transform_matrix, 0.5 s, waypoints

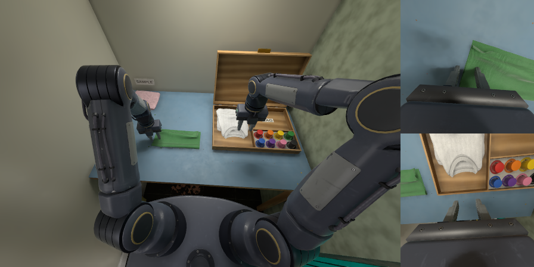R 459 -156 181, 0 0 -100, 3 -100 0, 41. L 479 297 13, 0 -4 -100, 20 -98 4, 36. Base. Head 5 55. Camera 44 6 709, 57 5 -82, 9 -100 0
right matrix: 0.999 0.032 0.001 0.459 0.032 -0.999 0.003 -0.156 0.001 -0.003 -1.000 0.181; gripper: 0.041
left matrix: 0.979 0.203 0.002 0.479 0.203 -0.978 -0.044 0.297 -0.007 0.044 -0.999 0.013; gripper: 0.036
base: 0.000 0.000 0.000
head: 0.088 0.961

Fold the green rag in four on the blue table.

left matrix: 0.979 0.203 0.005 0.478 0.203 -0.978 -0.053 0.289 -0.006 0.053 -0.999 0.011; gripper: 0.015
head: 0.086 0.961
